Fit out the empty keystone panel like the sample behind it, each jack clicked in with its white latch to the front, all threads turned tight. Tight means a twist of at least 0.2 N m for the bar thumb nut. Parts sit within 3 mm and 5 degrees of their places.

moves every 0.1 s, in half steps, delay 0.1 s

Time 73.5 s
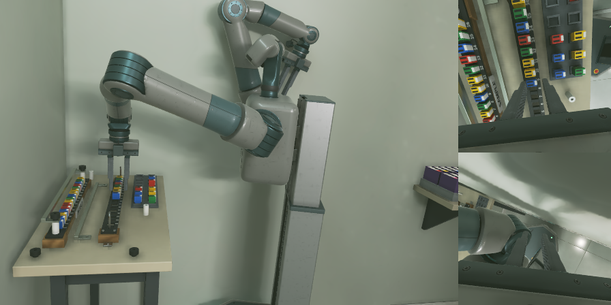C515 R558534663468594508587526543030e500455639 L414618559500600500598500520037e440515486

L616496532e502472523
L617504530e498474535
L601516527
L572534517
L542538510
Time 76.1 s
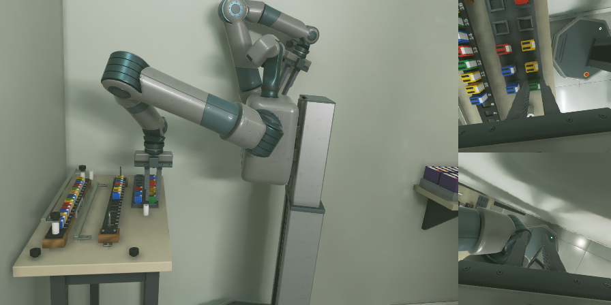C515 R558534663468594508587526543030e500455639 L441629566500600500598500520024e435516495

L502442501502500501500e523460485
L496416498504500502500
L471418485508500502500
L441436470510500503500
L407464453513500502500
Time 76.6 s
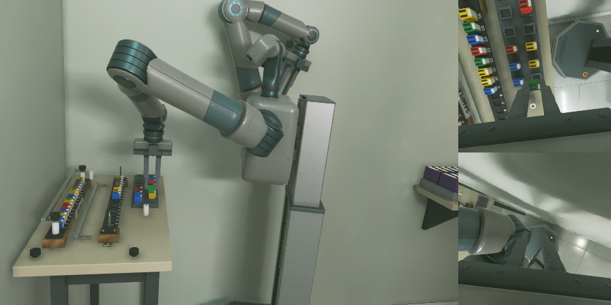C515 R558534663468594508587526543030e500455639 L439617565499600503598500520024e440509491

L387484440514500503500e532536411
L380500437514500503500e527544420
L385512439513500505500
L417534456
L453552474
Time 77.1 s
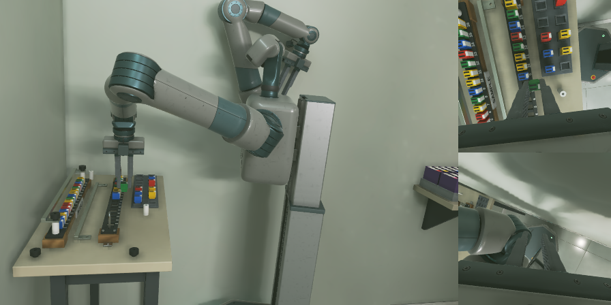C515 R558534663468594508587526543030e500455639 L417615554498599513598499520024e446516473

L483554489
L495542497e487534498
L501524494e496534487
L505512489498498499500e498530486
L503508499486498497500
